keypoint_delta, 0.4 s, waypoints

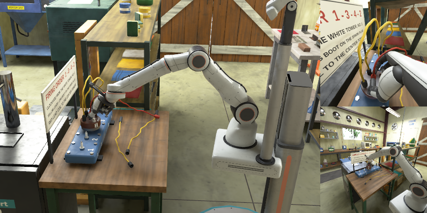R -357 863 1701, -59 81 -1, 5 5 100, 4, tips 25 48 154, 29 83 157, 9 64 89, -14 61 79, -31 60 72. Base. Camera 1007, 1 43 90, 100 -2 0

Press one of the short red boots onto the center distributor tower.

R500516500501501505501501496t502518492i501482490m500500500r500500500l501499501 B500500500
